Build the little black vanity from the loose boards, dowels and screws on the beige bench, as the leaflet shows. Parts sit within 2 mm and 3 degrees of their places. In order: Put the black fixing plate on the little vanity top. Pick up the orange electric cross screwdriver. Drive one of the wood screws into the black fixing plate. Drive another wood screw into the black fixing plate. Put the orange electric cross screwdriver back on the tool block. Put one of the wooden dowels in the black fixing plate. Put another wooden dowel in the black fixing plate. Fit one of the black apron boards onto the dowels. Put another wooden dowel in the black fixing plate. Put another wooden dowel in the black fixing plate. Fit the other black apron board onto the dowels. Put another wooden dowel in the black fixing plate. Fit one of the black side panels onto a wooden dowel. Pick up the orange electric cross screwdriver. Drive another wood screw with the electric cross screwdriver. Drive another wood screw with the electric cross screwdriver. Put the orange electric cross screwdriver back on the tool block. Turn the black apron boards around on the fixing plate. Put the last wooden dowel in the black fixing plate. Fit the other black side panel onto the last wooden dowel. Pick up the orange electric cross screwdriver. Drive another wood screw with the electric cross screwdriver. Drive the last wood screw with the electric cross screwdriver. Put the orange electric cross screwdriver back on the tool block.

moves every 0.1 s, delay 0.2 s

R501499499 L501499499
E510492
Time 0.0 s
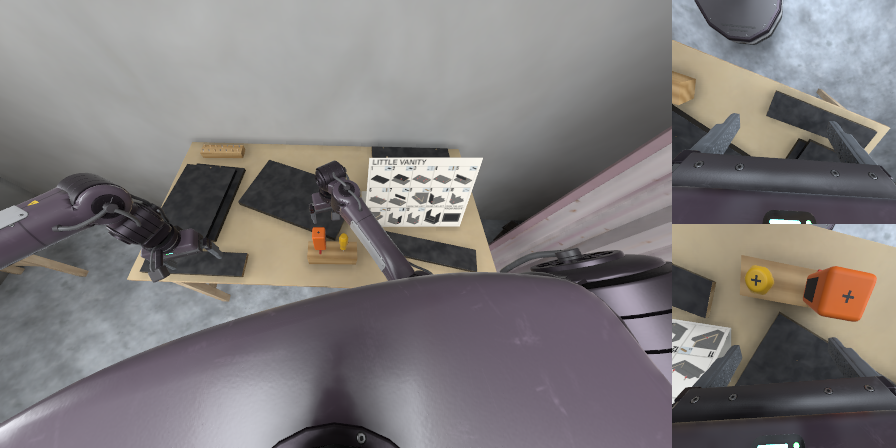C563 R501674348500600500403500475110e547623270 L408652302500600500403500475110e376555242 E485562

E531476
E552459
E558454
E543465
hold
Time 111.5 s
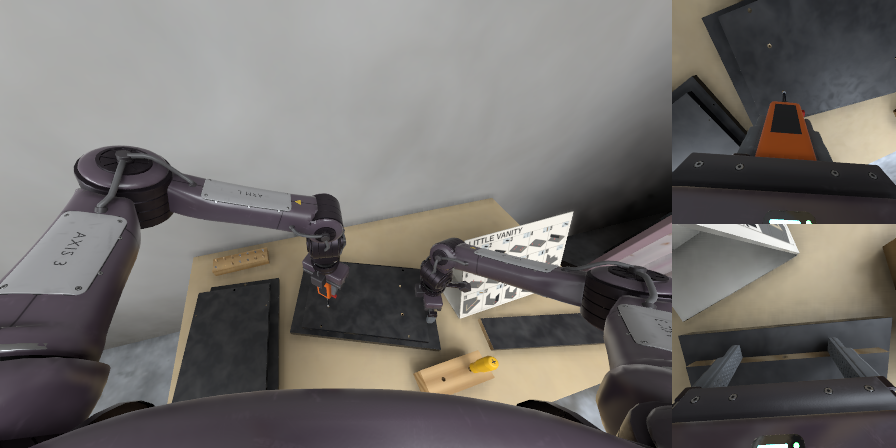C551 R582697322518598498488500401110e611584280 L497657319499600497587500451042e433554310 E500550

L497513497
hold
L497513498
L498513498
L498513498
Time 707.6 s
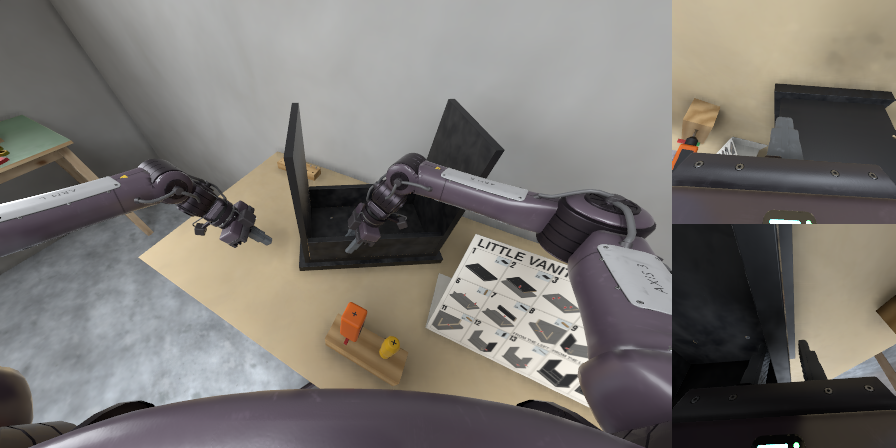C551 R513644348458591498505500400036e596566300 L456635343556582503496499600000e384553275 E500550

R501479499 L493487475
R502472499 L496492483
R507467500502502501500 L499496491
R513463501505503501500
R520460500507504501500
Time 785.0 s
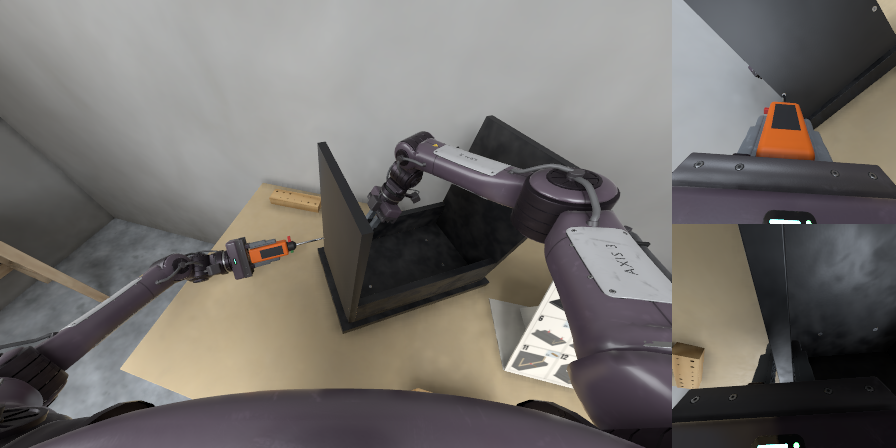C551 R529644365460591488528500404018e585560307 L461644345596499528519576437042e391599256 E500550

hold
L516498504
L517498504
hold
hold
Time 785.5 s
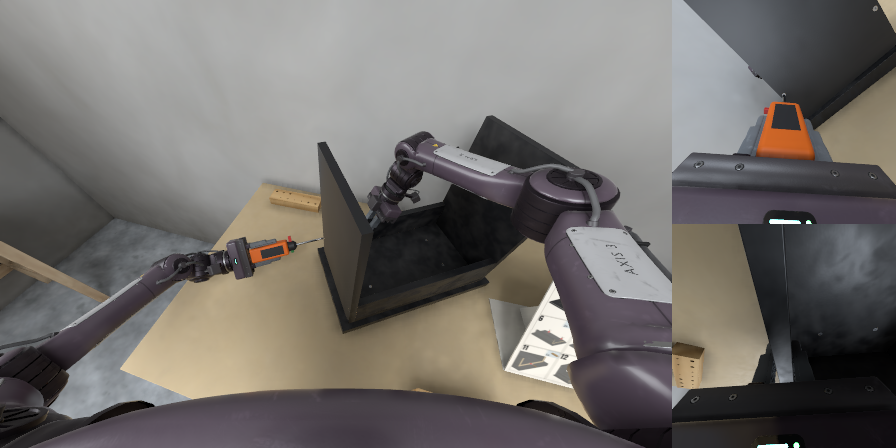C551 R529644365460591488528500404018e585560307 L462644345596499528519575437042e391599256 E500550

hold
L517498504
hold
hold
hold
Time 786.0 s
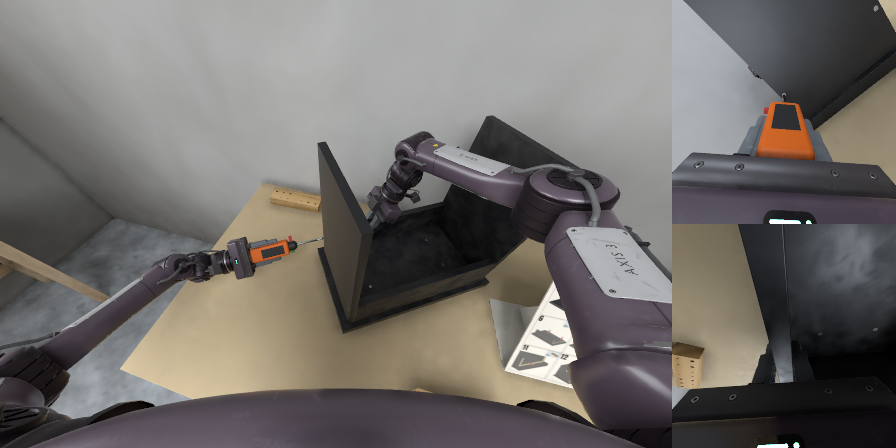C551 R529644365460591488528500404018e585560307 L462644345596499528519575437042e391599256 E500550

hold
L516498504
hold
hold
hold
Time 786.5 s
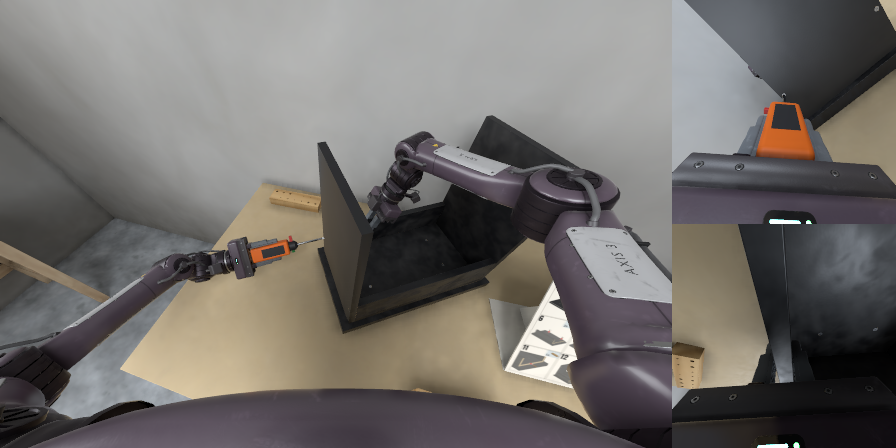C551 R529644365460591488528500404018e585560307 L462644345596499528519575436042e391599256 E500550

hold
L517498504
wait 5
R497510495 L512497503
R498508496 L507497501
R499505496 L499498498
R500503496500500500518 L491498495
R502501496 L482498491501500500500
R503499496 L478497486500501500500
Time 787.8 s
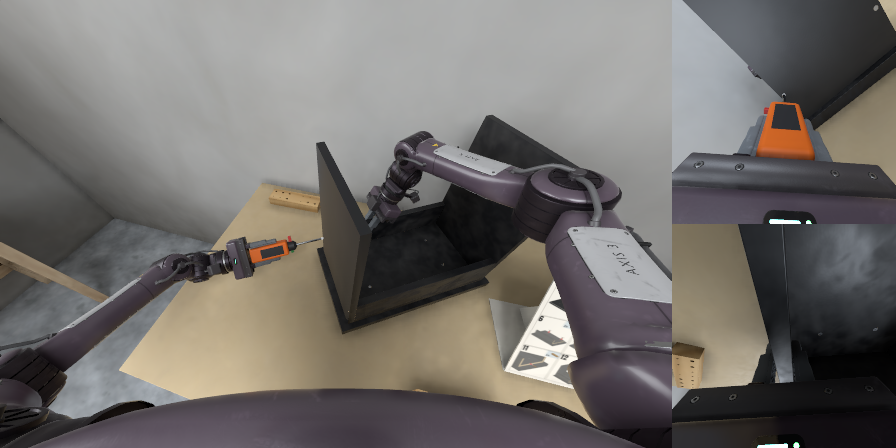C551 R528644364460591488529500404018e585560306 L461643344596500528518576438042e390598255 E500550

L486495477500503500500
L499492469501505500500
R501498498 L510490461501507500500
R501498499 L517488455500509500500
R501493499 L520487453500510500500
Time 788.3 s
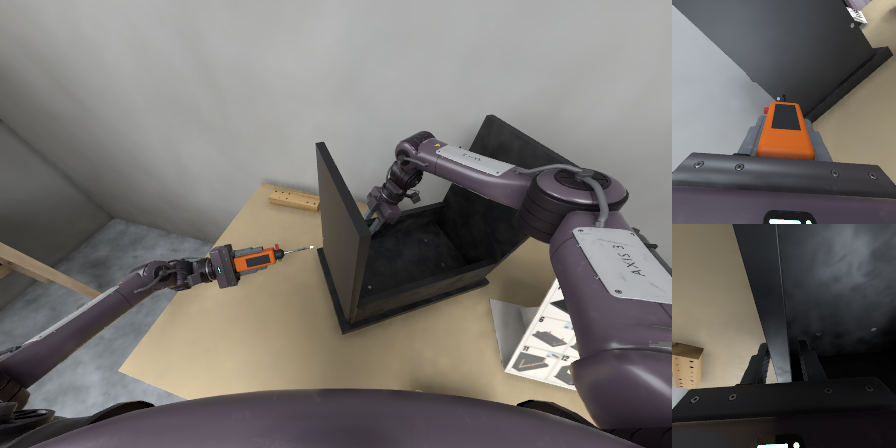C551 R528644363460591488529500404036e586560305 L454642334597500524515577438042e385593248 E500550

R501486498 L521487452500510499500e490482488
R501477498 L521487452500509499500
R501469498501500501500 L521488452500509500500
R502463495503500501500 L520488455500509500500
R503459492505500501500e522477491 L518489460500508500500
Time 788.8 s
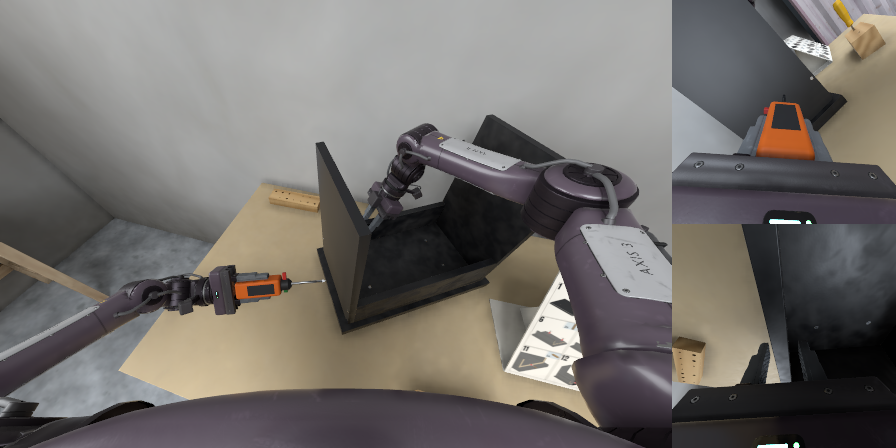C551 R528638363460591488529500404036e587557305 L463635309600500507505577436042e378584239 E500550

R503454488508500502500e529473484 L513491469501506500500
R503451485510500503500 L508494479501504499500
R503450484511500503500 L504497490500502499500
R503449485511500503500 L502498497
R504449485511499503500
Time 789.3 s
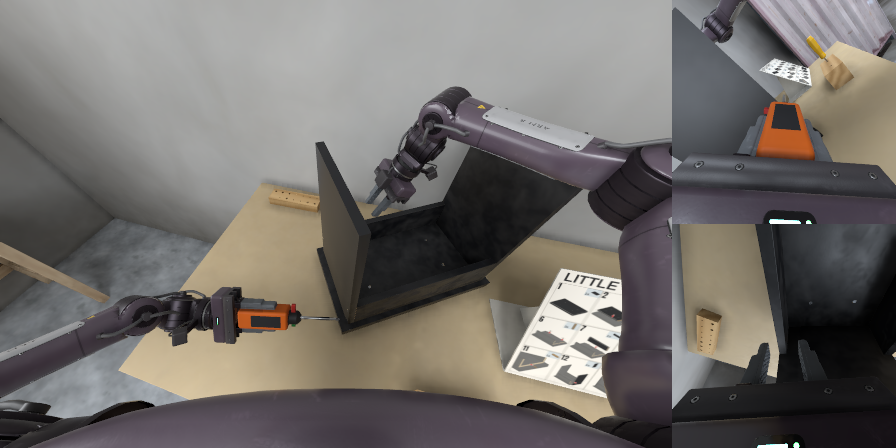C551 R529614359457590499528513405036e601545297 L471631291600500495497577436042e375575237 E500550

R504450485511499502500
R503450484511500502500e517487480
R503449484511500503500e515487480
R503450485510500503500e512488482
R503455487509500502500
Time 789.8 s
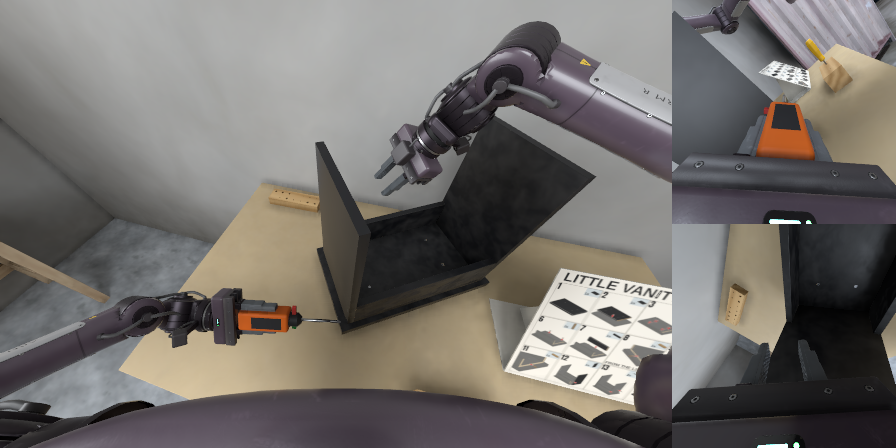C551 R531586351453586519528535410036e614539285 L471630290600500494496577436042e375576237 E500550

R502467490507499502500
R502479493505499501500
R502490496
hold
R500499499
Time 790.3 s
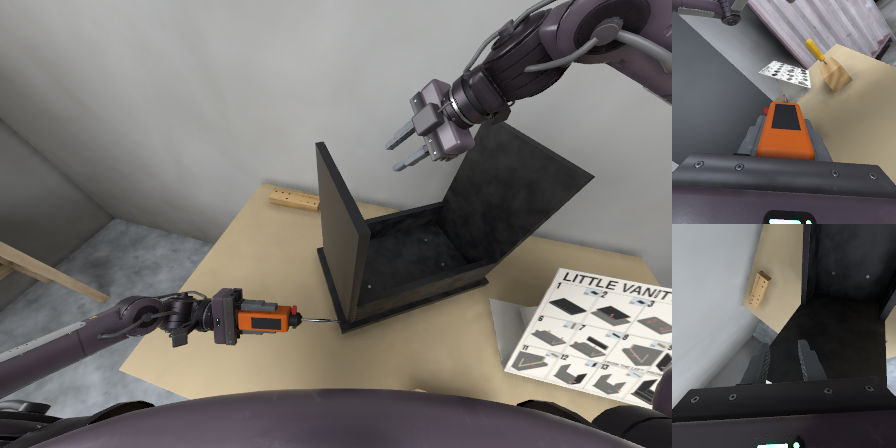C551 R532565345450581532527549417036e619534277 L471631290600500494496577436042e375576237 E500550

hold
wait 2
L501499498
L501499497
hold
hold
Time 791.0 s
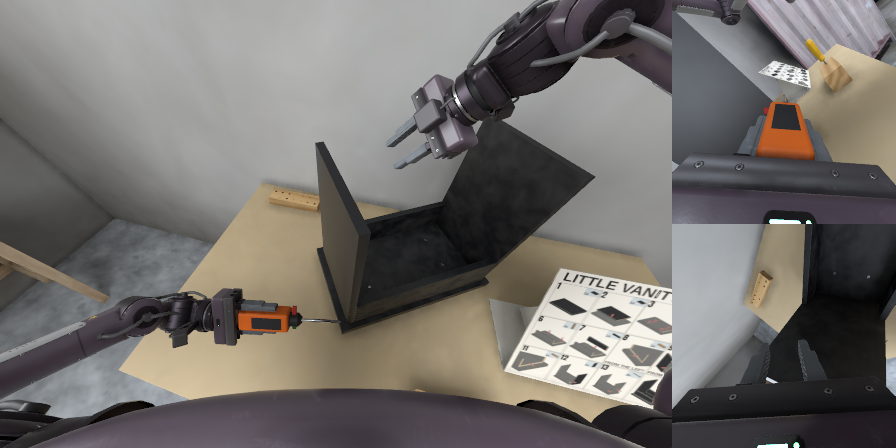C551 R532564345450580532527549417036e619534277 L472631290600500494496577436042e375576237 E500550

hold
B499500497
B495499490
B489497479
B483495467
B477495457
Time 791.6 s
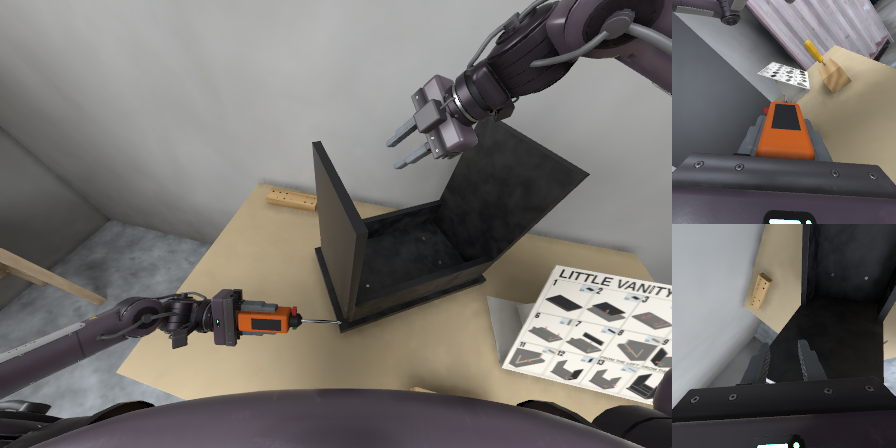C551 R532565345450581532527549417036e619534277 L472631289600500494497577436042e375575235 E500550

B473494448
B469493440
B466493434
B463493429
B462492425
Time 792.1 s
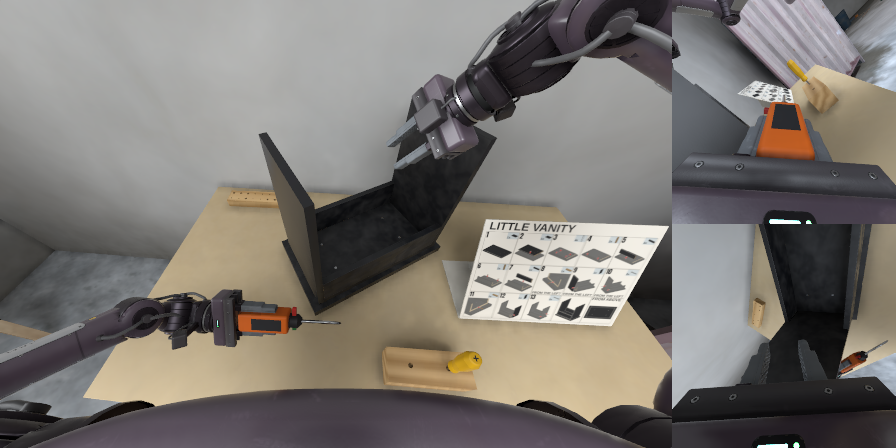C551 R532564345450580532527549417036e617534281 L471631289600500494496577436042e374575235 E500550

B461492423
B460492424
B461493426
L499499499500500500500 B463493428
B466493433
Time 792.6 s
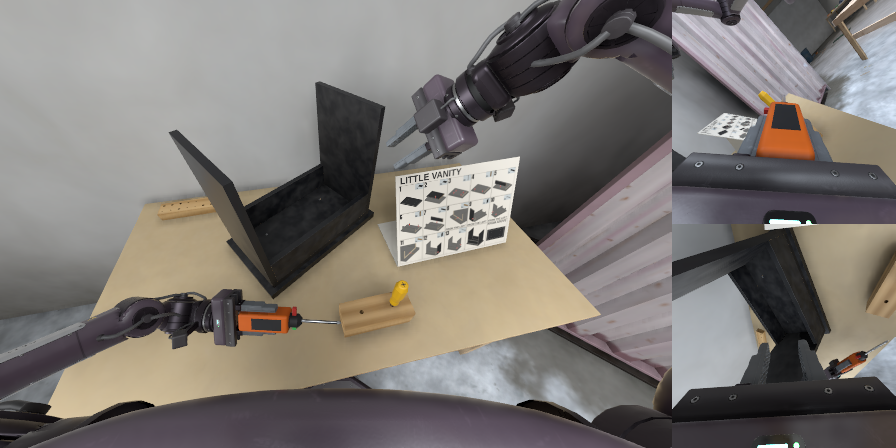C551 R532564345450580532527550417036e616534282 L471631290600500494496577436042e374575235 E500550

L499499500 B469493440
B474494449
B478495457
B483496467
B489497477
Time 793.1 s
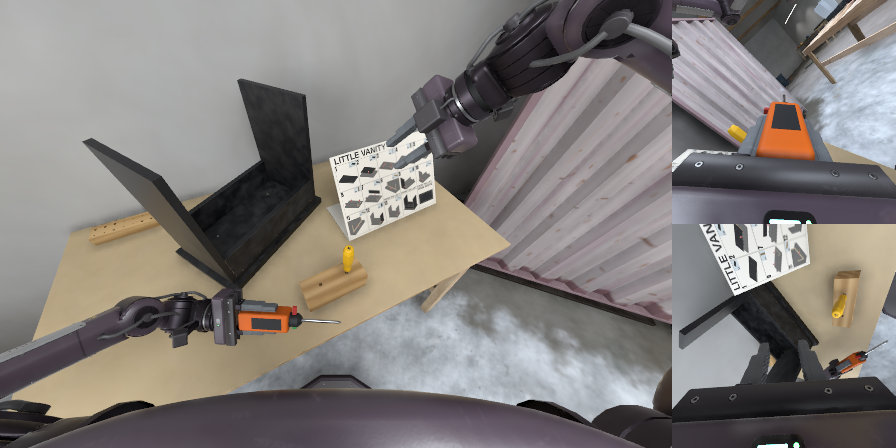C551 R532564345450580532527550417036e617534280 L471631290600500494496577436042e374576237 E500550

B495499489
hold
hold
hold
hold
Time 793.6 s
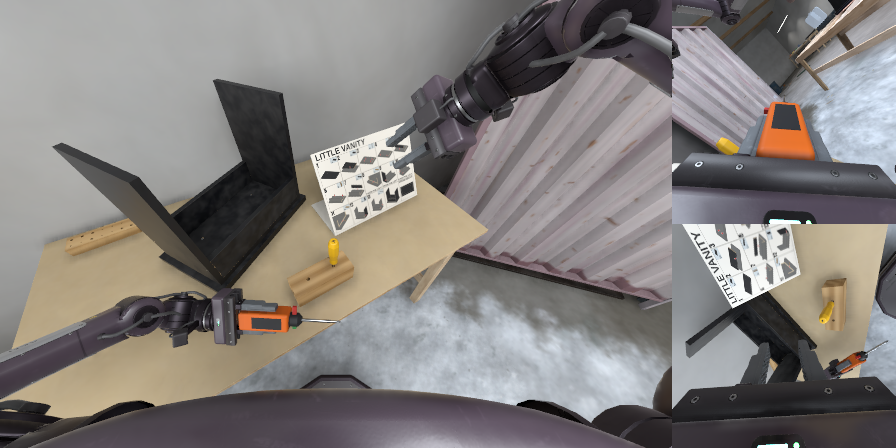C551 R532565346450580532527549417036e619534277 L471631290600500494496577436042e375576237 E500550

hold
hold
hold
hold
hold
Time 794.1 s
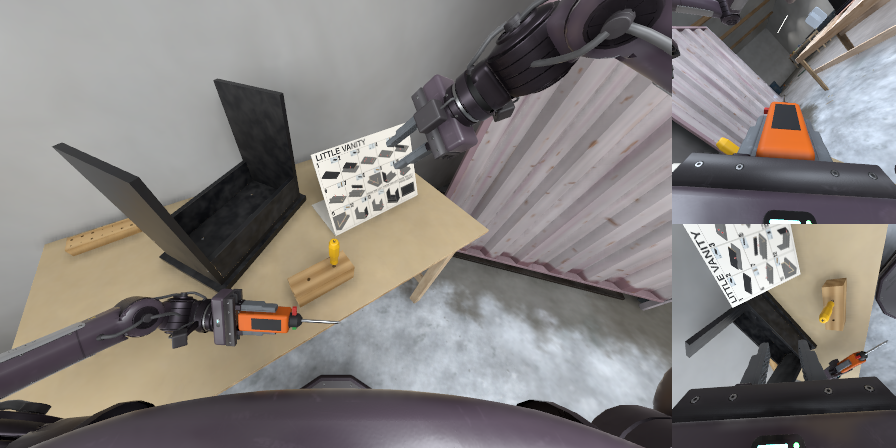C551 R532564345450580532527550417036e619534277 L471631290600500494496577436042e375575237 E500550

L501498499
L506496499503503502500
L512493501506506505500
L521489503510510508500
L529485505514513511500
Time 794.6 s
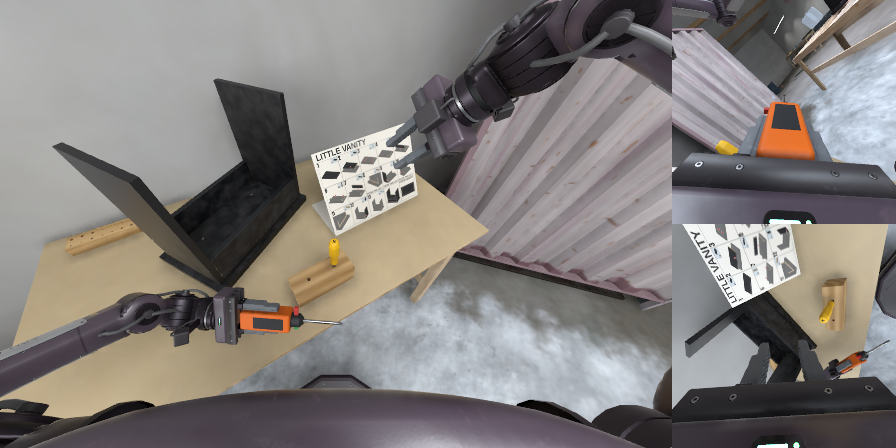C551 R532564345450580532527549417036e619534277 L473630290600503491492578438042e375576238 E500550

L533483505517516514500
L534482505519518515500
L534481507519518514500
L534481508519517514500
L533480509519517515500
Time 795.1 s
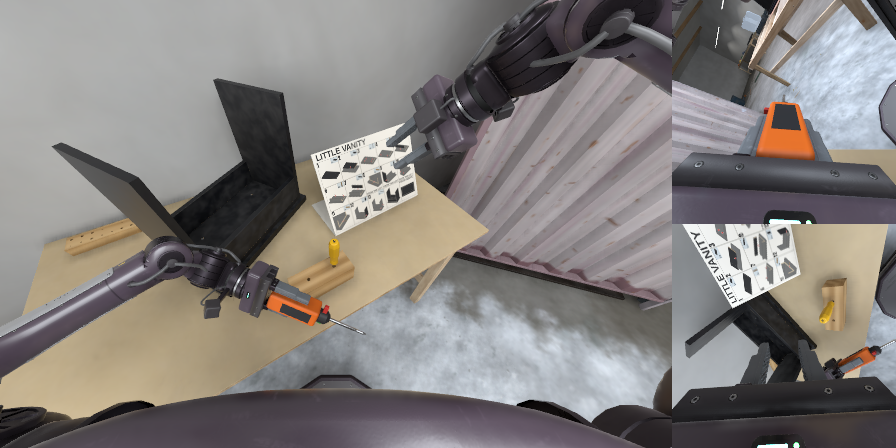C551 R532564345450581532527549417036e619534277 L490622293589532469459587471042e380585252 E500550

L531480509519518515500
L524483511519518514500e537475564
L514486514519517514500e530455556
L499490518519517514500e522444543
L486493521519517514500e517441531
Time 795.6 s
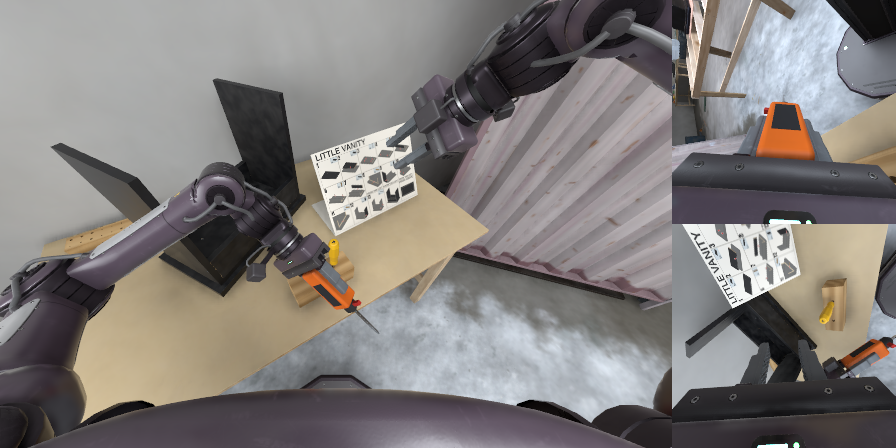C551 R532564345450580532527549417036e618534276 L505613298562567460434573520042e399585285 E500550

L478496524519517515500e514440520
L474496525519517515500e513441513
L474496526519517515500e515445508
L475495525518518514500e516448503
L476494524518517513500e516452499
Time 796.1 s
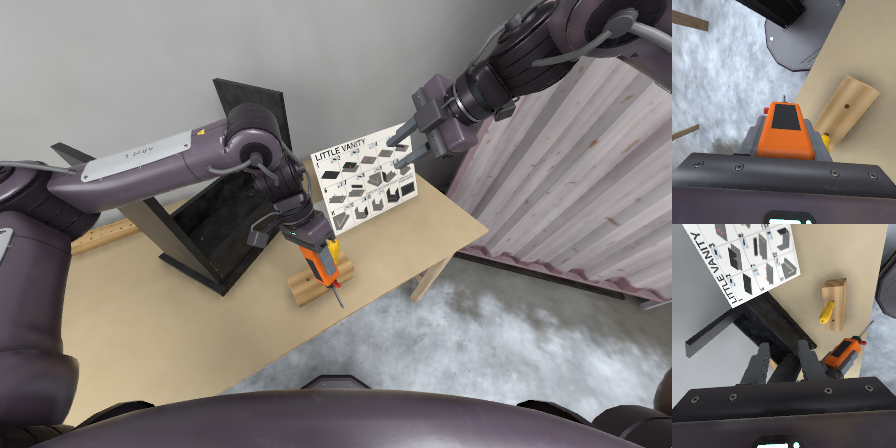C551 R532564345450580532527549417036e619534276 L496611311528593474433538563042e409553300 E500550

L478495522517515513500e514458496
L484495517512511509500e513468496
L490497510508507506500e509478496
L494498504e506489498
L497498500501501501500e503497500
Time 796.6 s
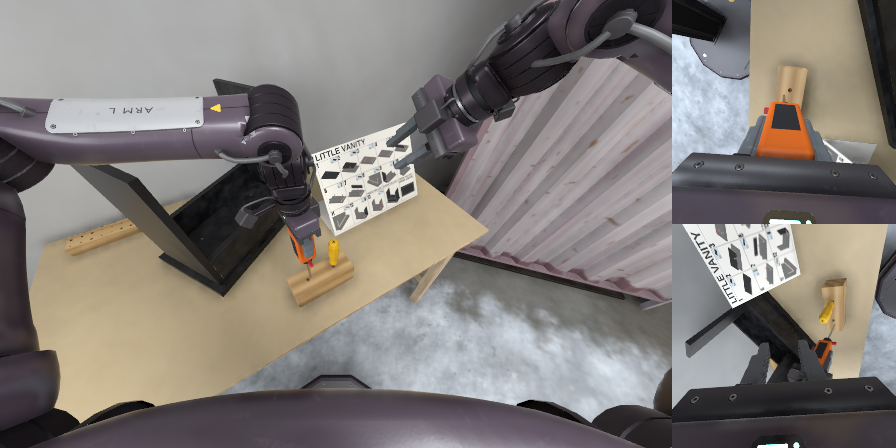C551 R532564345450580532527550417036e619534276 L485610324502600498449503586042e415530299 E500550

L499498499e502500501
Le501501501
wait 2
L499501498e502498500
L499504498e502496499
L499507498e502497500
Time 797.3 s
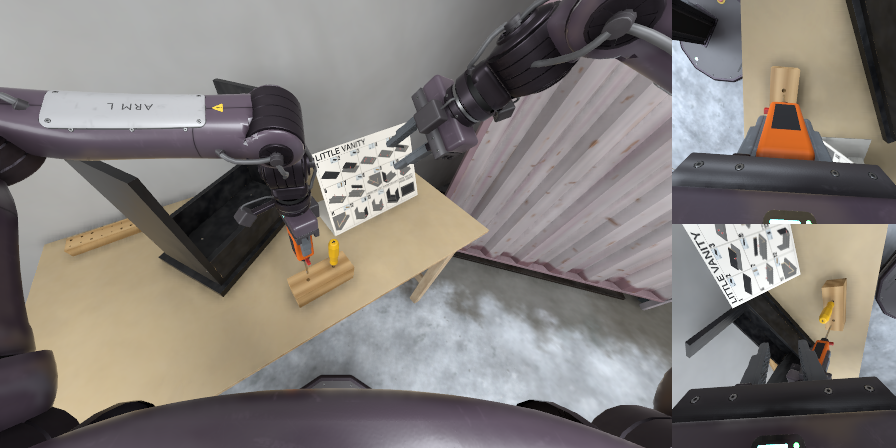C551 R532564345450580532527549417036e619534276 L484610324500600500450500587042e416527298 E500550

L499510498e502499501
L499511498e503500501
L499511498501500500500e503499501
L499510498e503498501
L499509498e504499501
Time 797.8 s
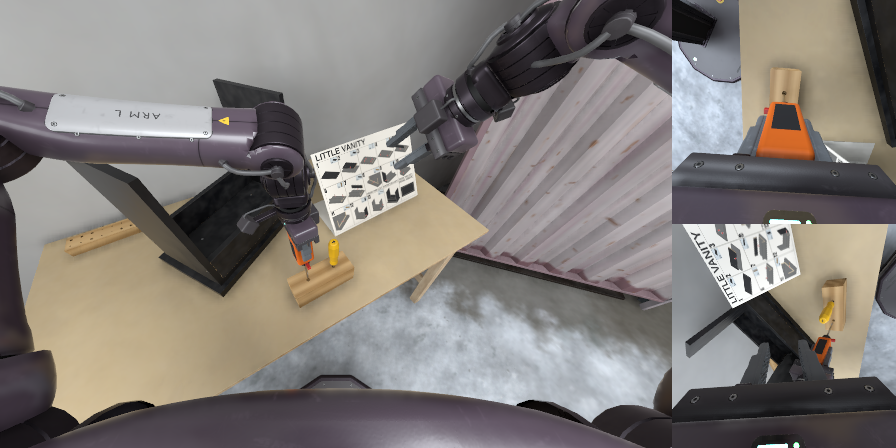C551 R532564345450580532527549417036e619534276 L484615324500600500450500587042e417525298 E500550

L499512499e503504503
L499515499e503508505
L499519499e504510506
L499521499e504511506
L500519499e504511506
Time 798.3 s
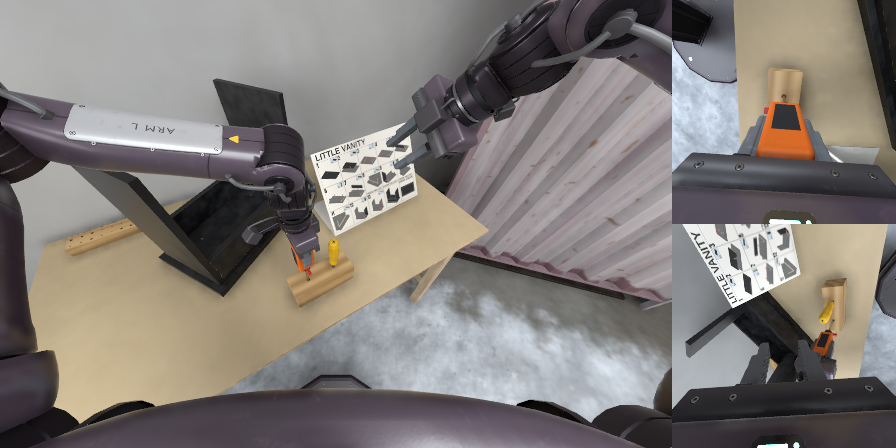C551 R532564345450580532527550417036e619534276 L484623324500600500450500587042e419527299 E500550

L500516498500500500528e503509505
L499510498
L499504499
hold
L499500499
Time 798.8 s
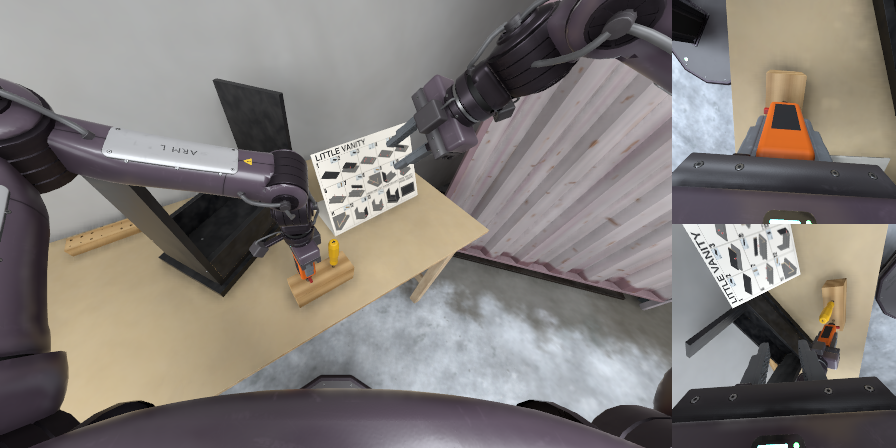C551 R532564345450580532527550417036e619534276 L484633323500600500450500587042e420532302 E500550

L499500499
hold
hold
hold
hold
hold
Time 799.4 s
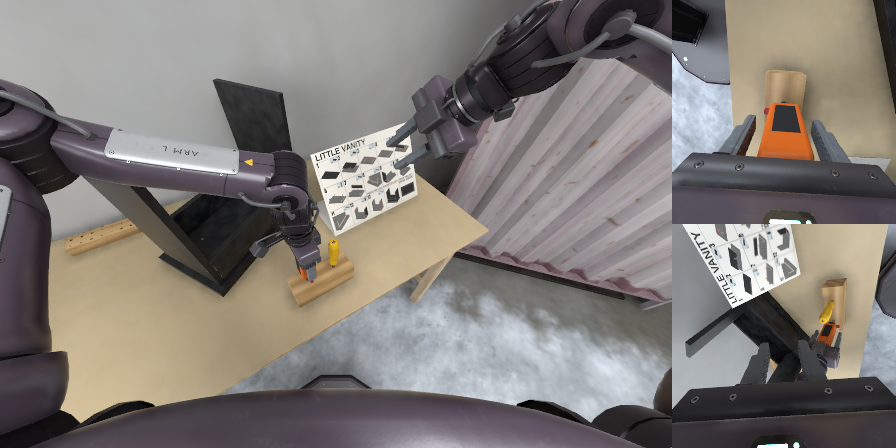C551 R532564345450580532527550417036e619534276 L484633324500600500450500587070e420532302 E500550

hold
L498500499
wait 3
L499493499
L499485499
L500475499
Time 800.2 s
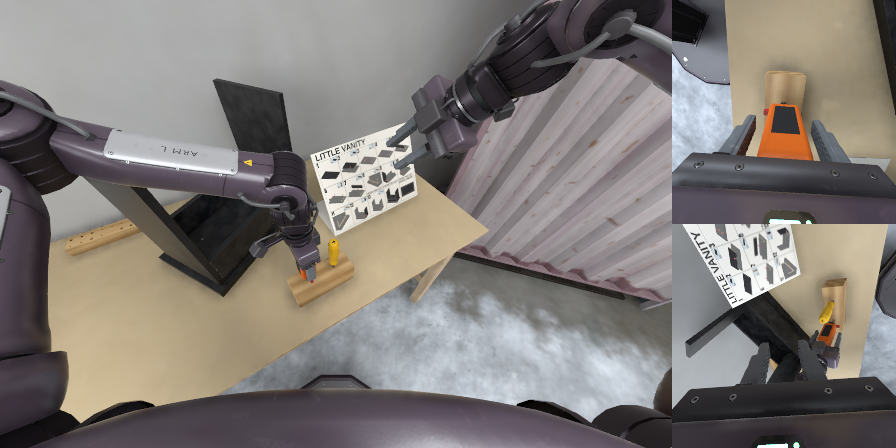C551 R532564345450580532527550417036e619534276 L483633324500600500450500587070e420532302 E500550

L500468499
L500462497e497480490
L501459495e501473487
L505460490e504469485
L508461483e505473486
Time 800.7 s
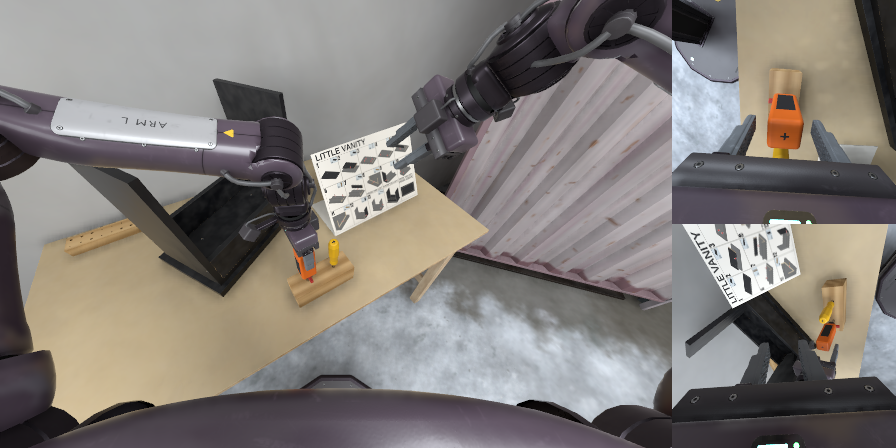C551 R532564345450580532527549417036e619534276 L484617323500600500450500587070e418525298 E500550

L512463476e506473484
L515464472e508474484
L517464469e508478485
L517465469e509476482
L516467470e509478482
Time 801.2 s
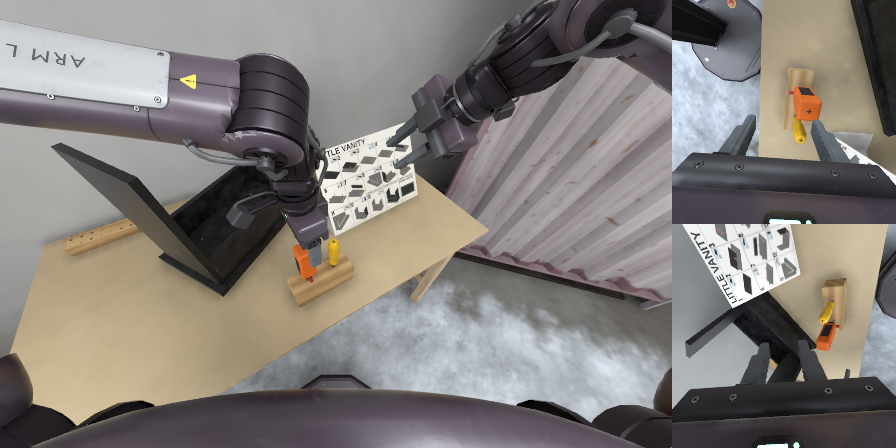C551 R532564345450580532527550417036e619534276 L490596312500600501450499587070e420509289 E500550

L514470473e507484486
L510478479
L506486487
L502493494
L500498498
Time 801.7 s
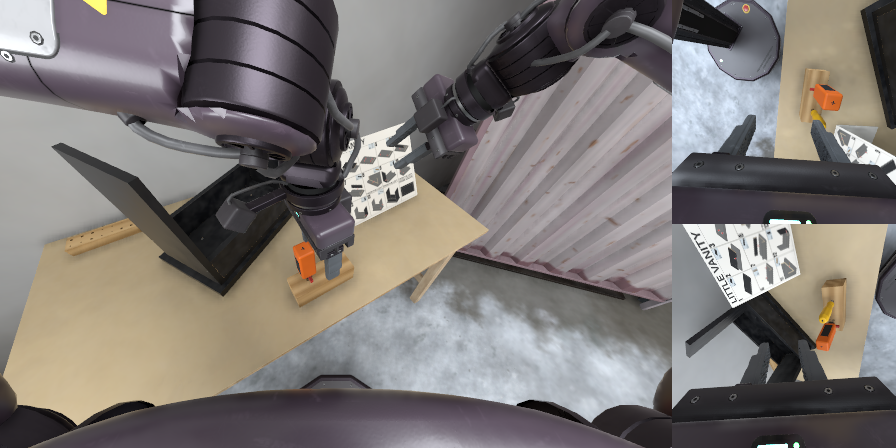C551 R532564345450580532527550417036e618534277 L498580299500600501450499587070e424498281 E500550

hold
hold
hold
hold
hold
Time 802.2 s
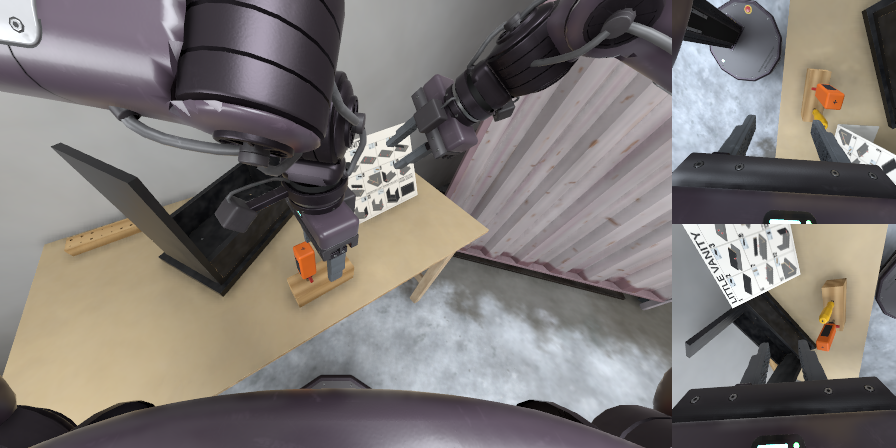C551 R532564345450580532527549417036e618534277 L498579298500600500450500587070e424498280 E500550

hold
hold
hold
hold
hold
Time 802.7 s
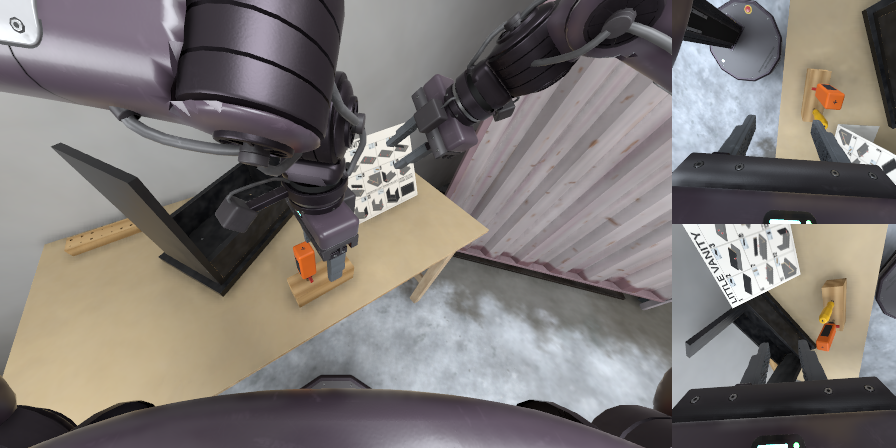C551 R532564345450580532527550417036e618534277 L498579298500600500450500587070e424498280 E500550

done
